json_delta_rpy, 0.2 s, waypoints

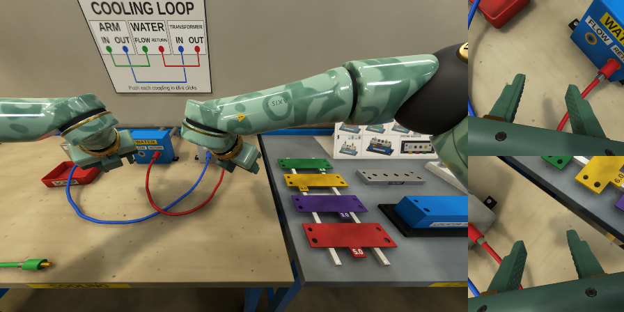R 562 -35 106, 48 -37 -80, -62 -78 -1, 50. L 568 324 107, 46 36 -81, 61 -79 0, 50. Base. Head 0 35. Camera 224 0 377, 81 0 -58, 0 -100 0

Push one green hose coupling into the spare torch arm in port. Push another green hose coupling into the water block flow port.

{"right": {"position": {"x": -20.6, "y": -14.9, "z": -2.6}, "rotation": {"roll": 0.0, "pitch": 0.0, "yaw": -9.5}}, "left": {"position": {"x": -18.6, "y": 11.3, "z": -1.7}, "rotation": {"roll": 0.5, "pitch": 0.0, "yaw": 9.0}}, "base": {"forward": -0.1, "left": 0.0, "turn_left": 0.0}, "head": {"pan": 0.1, "tilt": -0.1}}
